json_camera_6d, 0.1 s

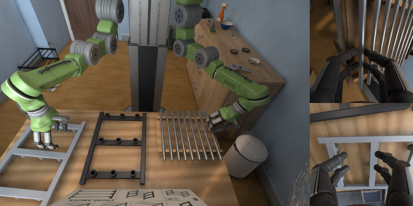R -388 133 642, -7 70 71, -7 70 -71, 61, tips 18 -39 147, 18 39 147, -18 39 147, -18 -39 147. L 278 120 810, -55 60 58, -83 -37 -41, 6, tips 18 11 146, 18 -12 146, -18 -11 146, -18 11 146. Base. Camera 666, 6 -71 -70
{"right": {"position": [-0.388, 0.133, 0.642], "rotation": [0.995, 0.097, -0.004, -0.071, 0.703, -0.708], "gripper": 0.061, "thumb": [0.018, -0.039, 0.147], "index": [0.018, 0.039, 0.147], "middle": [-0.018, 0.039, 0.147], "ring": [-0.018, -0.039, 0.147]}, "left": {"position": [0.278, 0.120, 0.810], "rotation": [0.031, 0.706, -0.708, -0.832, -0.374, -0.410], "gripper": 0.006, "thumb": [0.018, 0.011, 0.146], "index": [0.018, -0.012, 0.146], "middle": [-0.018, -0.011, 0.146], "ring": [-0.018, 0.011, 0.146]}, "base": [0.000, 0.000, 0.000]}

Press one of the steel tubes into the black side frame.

{"right": {"position": [-0.388, 0.133, 0.642], "rotation": [0.995, 0.097, -0.004, -0.071, 0.703, -0.708], "gripper": 0.062, "thumb": [0.018, -0.039, 0.147], "index": [0.018, 0.039, 0.147], "middle": [-0.018, 0.039, 0.147], "ring": [-0.018, -0.039, 0.147]}, "left": {"position": [0.276, 0.111, 0.797], "rotation": [0.033, 0.688, -0.725, -0.832, -0.383, -0.401], "gripper": 0.000, "thumb": [0.018, -0.016, 0.131], "index": [0.018, 0.023, 0.124], "middle": [-0.018, 0.023, 0.124], "ring": [-0.018, -0.023, 0.124]}, "base": [0.000, 0.000, 0.000]}
